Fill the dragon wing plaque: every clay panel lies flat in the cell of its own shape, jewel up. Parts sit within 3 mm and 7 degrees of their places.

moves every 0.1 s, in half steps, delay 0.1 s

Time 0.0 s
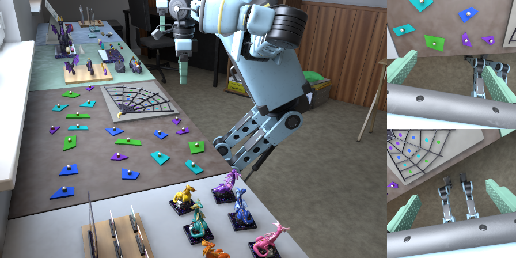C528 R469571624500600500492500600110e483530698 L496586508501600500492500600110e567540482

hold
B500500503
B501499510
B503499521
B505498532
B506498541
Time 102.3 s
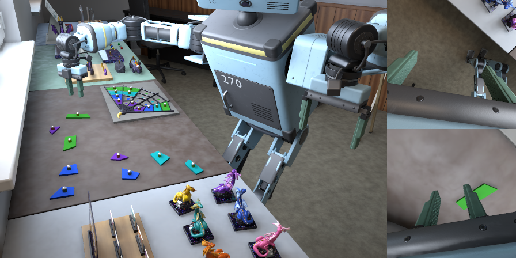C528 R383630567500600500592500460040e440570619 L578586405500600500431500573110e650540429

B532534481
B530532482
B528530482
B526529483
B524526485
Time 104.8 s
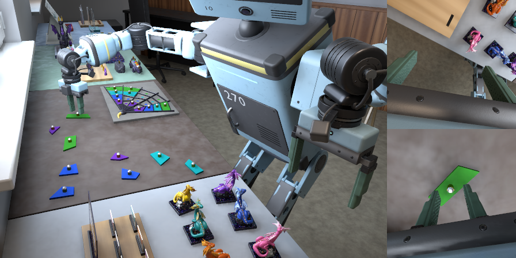C528 R388641552500600500586500450040e450573595 L560586365500600500440500580110e635540380

R500506500500500500468
R500504500
hold
hold
hold
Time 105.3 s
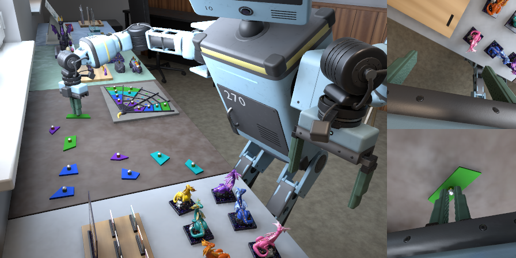C528 R387642552500600500586500450011e450573594 L560586365500600500440500580110e635540380

R500478500
R502454501500498500497
R509444504500492500497
R521450511500484500497
R543466523500468500497
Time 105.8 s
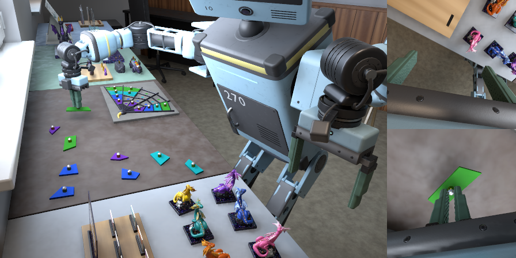C528 R390632553500600500590500455011e452571598 L560586365500600500440500580110e635540380

R565484537500452500497
R584496549498436499497
R597500554498426499497
R605500557500422500497e593512569
R606500559500420500497e601516565
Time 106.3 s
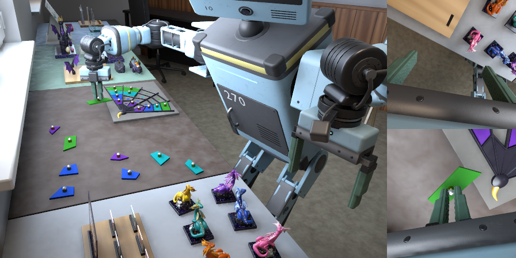C528 R413630567499600500599501515011e472573616 L560586365500600500440500580110e635540380

R606500559498420499497e606514556
R606500559498420499497e613512546
R606502559500420497497e618508537
R606502559501420498500e627508529
R605500557500420500500e631508517
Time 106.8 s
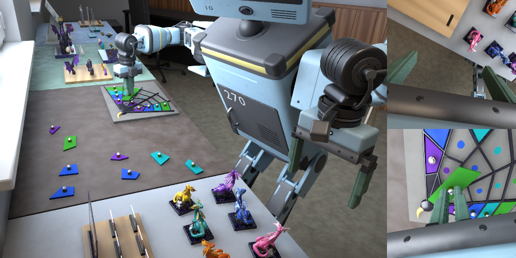C528 R442630583500600500561500579011e505576628 L560586365501600500440500580110e635540380

R600502557500422500497e634504506
R588506550500432500497e619498496
R572508540498444499500e597496489
R549510528498460499497
R531512516500476500500
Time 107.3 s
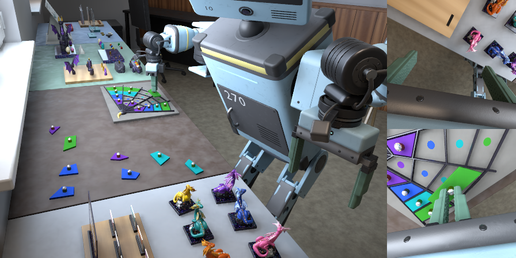C528 R464631595500600500510500600011e531576628 L560586365500600500440500580110e635540380

R512512507501488498500
R503510502
R499506502500500500500
hold
hold
